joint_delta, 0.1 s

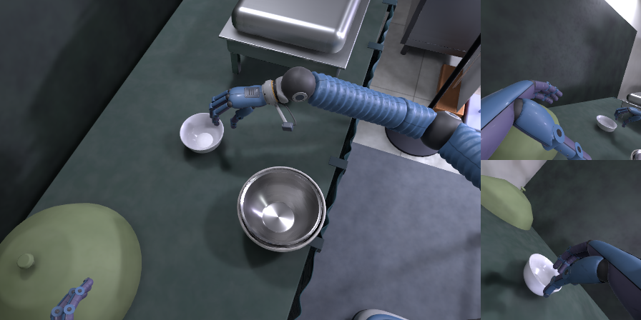R joints 55 50 -25 96 63 -49 0, 901 -397 901, 47 21 -86, 78 35 52, 38, tips 15 15 145, 23 68 142, 6 68 142, -10 69 138. L joints 64 23 -14 99 69 -69 42, 839 125 1108, 7 -86 -50, -94 11 -31, 116, tips 15 27 139, 23 -111 142, 6 -111 142, -11 -111 137. Torso joints 218. Camera 611 72 1702, 23 -41 -88, -92 -38 -6

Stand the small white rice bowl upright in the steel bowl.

R485492497490494520490492t500505500i499496499m500497500r500495500
